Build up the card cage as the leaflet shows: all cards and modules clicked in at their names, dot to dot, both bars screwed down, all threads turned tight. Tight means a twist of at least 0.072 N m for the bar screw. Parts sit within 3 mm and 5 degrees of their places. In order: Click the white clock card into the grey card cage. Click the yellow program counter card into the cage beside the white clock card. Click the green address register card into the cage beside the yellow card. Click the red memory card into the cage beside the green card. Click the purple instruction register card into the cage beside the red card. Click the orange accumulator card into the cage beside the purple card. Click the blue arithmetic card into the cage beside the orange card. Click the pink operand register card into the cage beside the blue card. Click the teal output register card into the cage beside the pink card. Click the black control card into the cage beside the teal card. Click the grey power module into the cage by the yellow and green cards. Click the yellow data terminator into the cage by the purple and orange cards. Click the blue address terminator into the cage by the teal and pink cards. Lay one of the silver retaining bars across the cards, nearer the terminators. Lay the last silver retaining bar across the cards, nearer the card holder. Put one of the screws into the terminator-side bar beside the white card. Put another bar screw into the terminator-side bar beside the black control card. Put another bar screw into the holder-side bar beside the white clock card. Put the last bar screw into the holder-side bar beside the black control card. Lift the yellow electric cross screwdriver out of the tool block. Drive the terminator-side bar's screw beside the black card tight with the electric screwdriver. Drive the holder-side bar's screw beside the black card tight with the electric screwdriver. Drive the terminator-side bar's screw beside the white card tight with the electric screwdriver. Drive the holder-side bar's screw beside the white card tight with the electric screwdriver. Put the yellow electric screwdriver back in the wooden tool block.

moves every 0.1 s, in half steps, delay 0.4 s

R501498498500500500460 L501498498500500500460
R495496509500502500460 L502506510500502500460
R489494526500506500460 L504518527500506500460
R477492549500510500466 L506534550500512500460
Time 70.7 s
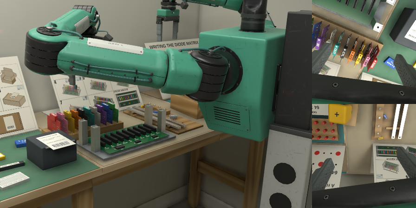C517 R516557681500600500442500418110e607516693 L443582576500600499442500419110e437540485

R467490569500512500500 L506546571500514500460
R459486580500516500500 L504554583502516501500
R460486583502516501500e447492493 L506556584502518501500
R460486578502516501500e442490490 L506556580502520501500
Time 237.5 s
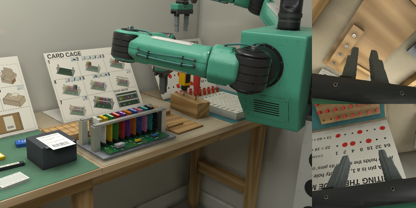C517 R534553735500600500426500432050e623515713 L513612655501600499458500409020e480547566

hold
hold
L501498498500500500500
hold
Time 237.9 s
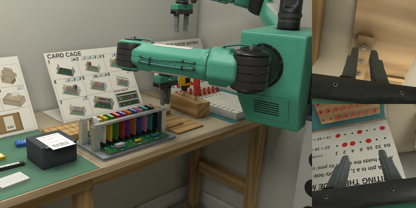C517 R534553735500600500426500432050e623515713 L515626658500600499427500432020e483556572

hold
L500506496
L501516494
L501520494
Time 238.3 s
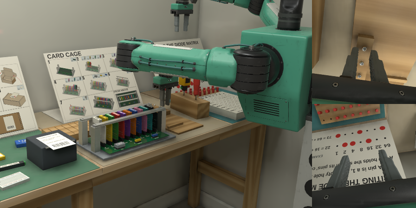C517 R534553735500600500426500432050e623515713 L515627658500600500426500433020e483556572

L500518496
L499510497
L501504498
hold
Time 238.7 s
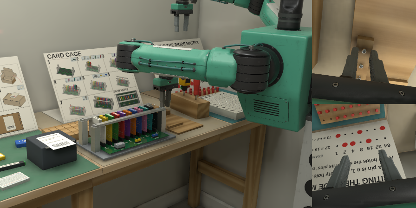C517 R534553735500600500426500432050e623515713 L515629658500600500426500433020e483557572

L502498496500500500480
hold
hold
hold
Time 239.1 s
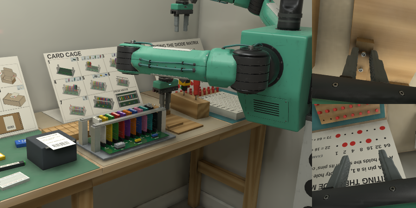C517 R534553735500600500426500432050e623515713 L515631658500600500426500433020e483559572

L501486498
L501464498
L499436497
L498410495
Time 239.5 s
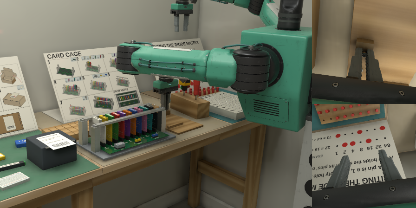C517 R534553735500600500426500432050e623515713 L515631658500600499426500433008e483559572

L493400483
L481404463
L468428441e474456442
L455458421e466474422
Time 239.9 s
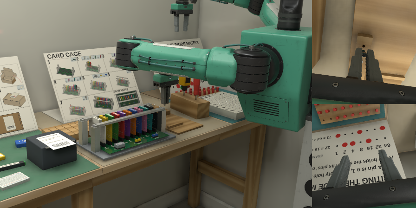C517 R534553735500600500426500432050e623515713 L515622658500600500426500433008e483555572

L448482408
L445494406
L445498406
L446500407
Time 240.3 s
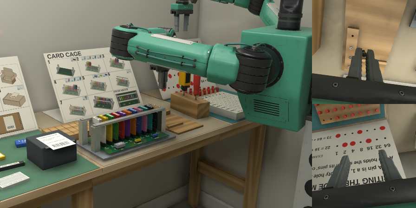C517 R534553735500600500426500432050e623515713 L509604647500600500426500433008e477543559

L446498405
L446498405e487502394
L444498404e494498398
L446500405
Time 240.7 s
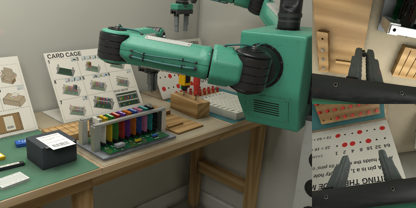C517 R534553735500600500426500432050e623515713 L499603630500600500426500433008e472544544

L447498405
L446498407
L445498406
L446500407
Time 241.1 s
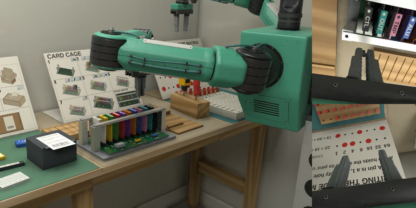C517 R534553735500600500426500432050e623515713 L486603607500600500426500433008e470545515

L446498405e524506409
L445498406e528502415
L445498406
L446500407
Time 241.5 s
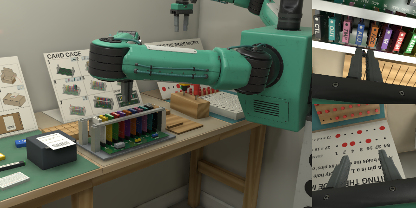C517 R534553735500600500426500432050e623515713 L476603590500600500426500433008e472546499

L448498408
L449498411
L460502430
L475510456
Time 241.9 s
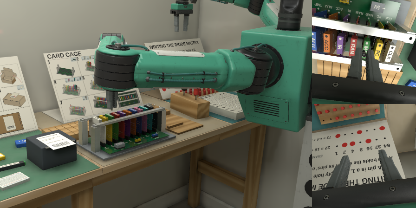C517 R534553735500600500426500432050e623515713 L465603570501600500426500433008e479548480

L489510478
hold
L501500498
hold
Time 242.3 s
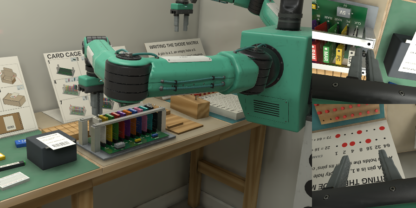C517 R534552735500600500426500432050e623515713 L455604553501600500426500433008e486551466

hold
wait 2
L505498503
hold
hold
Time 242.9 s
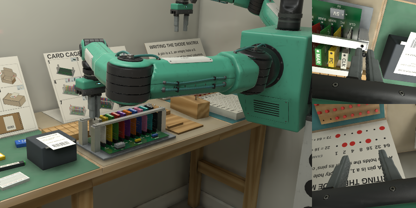C517 R534552735500600500426500432050e623515713 L454605551500600500426500433008e487551465

hold
L506506496
L511514497
L508516497
L504510500
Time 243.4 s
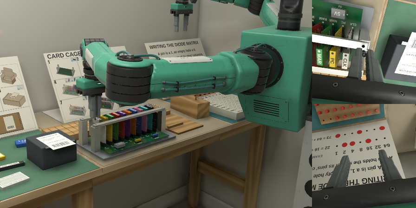C517 R534552735500600500426500432050e623515713 L455605552500600500426500433008e487551465

L499506502
L499506502
L500506500
L503506499
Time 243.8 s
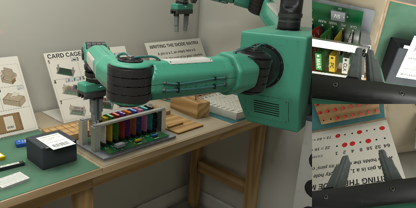C517 R534552735500600500426500432050e623515713 L456608551500600500426500433008e488552464

L503506499
L503506499
hold
hold
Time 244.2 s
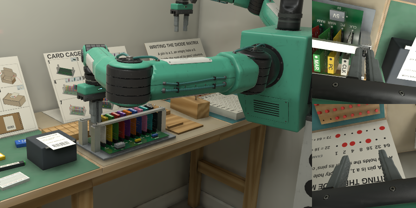C517 R534552735500600500426500432050e623515713 L456610552500600499426500433008e487553465

hold
L503498499502502501510
hold
L503498499499500502500
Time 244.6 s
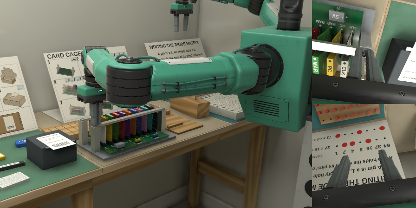C517 R534552735500600500426500432050e623515713 L456611552500600500426500433008e487553465

hold
L503488504
L505472507e495484511
L513468523500500500503e487484520
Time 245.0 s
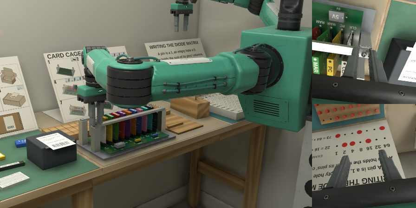C517 R534552735500600500426500432050e623515713 L456611552500600500425500433018e488553464

L527478548e476490537
L541492573e465492559
L546498589e461488572
L550498595
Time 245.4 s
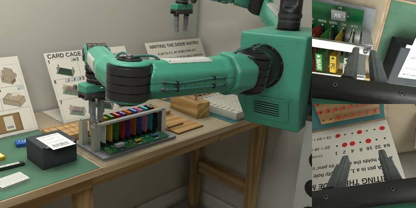C517 R534553735500600500426500432050e623515713 L456608553499600500426499433018e487552465

L552498596
L551498594
L549498593
L550498595e475492597
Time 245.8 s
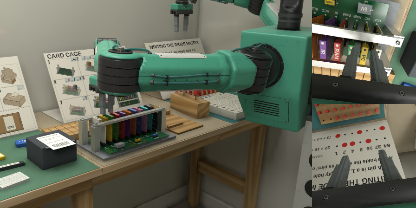C517 R534553735500600500426500432050e623515713 L465606571500600499426499433021e479549480

L550498595e480490604
L549498593e485496603
L552498592e491498601
L550498591e496496599
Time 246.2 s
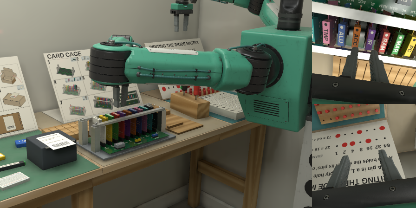C517 R534552735500600500426500432050e623515713 L474606589500600499426499433021e474548494

L549498593e502496605
L550498595e508502607
L551498594e514500604
L549498593503500499500e519498602
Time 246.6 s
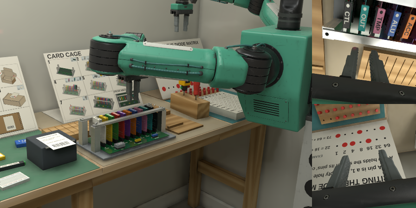C517 R534553735500600500426500432050e623515713 L485606612500600499426499433021e470546521

L547498592
L549498593
L550498591
L548508590
